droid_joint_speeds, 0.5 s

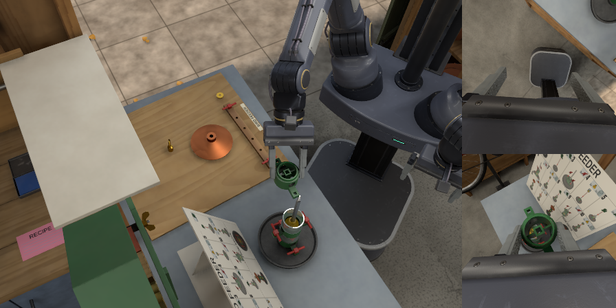R joints -17 21 -12 91 6 35 -35, 589 -138 351, 54 34 -77, 54 -84 0, 57. L joints -20 15 -3 102 -20 70 25, 413 163 301, 0 0 -100, 0 -100 0, 110. Torso joints 585. Base. Camera 1114 30 1306, -45 -27 -85, -53 85 0

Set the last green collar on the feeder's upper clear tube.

[-0.16, 0.13, -0.03, -0.06, -0.08, -0.07, 0.21, 0.58, 0.00, 0.00, 0.00, 0.00, 0.00, 0.00, 0.00, 0.00, 0.000, 0.000, 0.000, 0.000]
